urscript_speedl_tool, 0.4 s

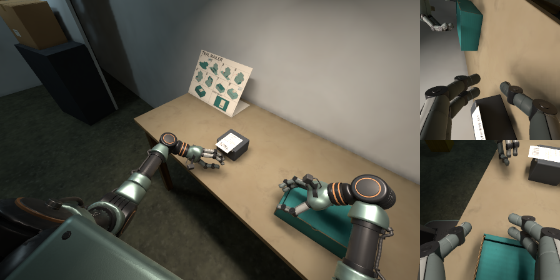R 246 562 283, -62 72 32, 42 -4 91, 56, tips 0 -37 146, 12 36 147, -12 36 147. L 35 618 467, 91 40 -13, -40 92 6, 30, tips 0 24 146, 12 -23 147, -12 -23 147. Base. Camera 685, 0 71 70, 100 0 0

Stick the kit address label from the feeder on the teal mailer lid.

speedl(in_tool([0.005, 0.001, 0.004, 0.00, 0.00, 0.00]), a=5) # right
rq_move(142) # right
set_thumb([0.000, 0.000, 0.000]) # right
set_index([0.000, 0.000, 0.000]) # right
set_middle([0.000, 0.000, 0.000]) # right
speedl(in_tool([-0.002, 0.004, -0.004, 0.01, 0.00, 0.00]), a=5) # left
rq_move(196) # left
set_thumb([0.000, 0.000, 0.000]) # left
set_index([0.000, 0.000, 0.000]) # left
set_middle([0.000, 0.000, 0.000]) # left
set_base([0.000, 0.002, 0.002])
